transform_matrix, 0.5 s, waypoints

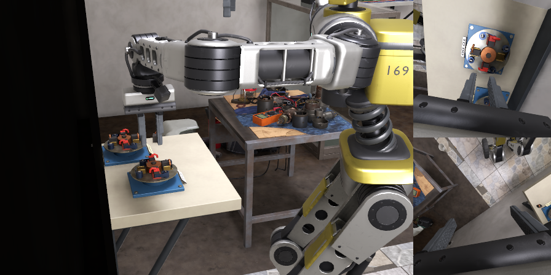R 344 -313 306, 0 0 -100, 0 100 0, 110. L 460 179 88, 0 0 -100, 92 40 0, 25. Base. Camera 168 1118 511, 16 -90 -40, -99 -17 -1
right matrix: -1.000 0.000 0.000 0.344 0.000 1.000 -0.001 -0.313 0.000 -0.001 -1.000 0.306; gripper: 0.110
left matrix: -0.397 0.918 0.000 0.460 0.918 0.397 0.001 0.179 0.001 0.000 -1.000 0.088; gripper: 0.025
base: 0.000 0.000 0.000

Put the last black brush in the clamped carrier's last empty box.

right matrix: -1.000 0.000 0.000 0.345 0.000 1.000 0.000 -0.313 0.000 0.000 -1.000 0.306
left matrix: -0.240 0.971 -0.001 0.503 0.971 0.240 -0.001 0.016 -0.001 -0.002 -1.000 0.057; gripper: 0.031
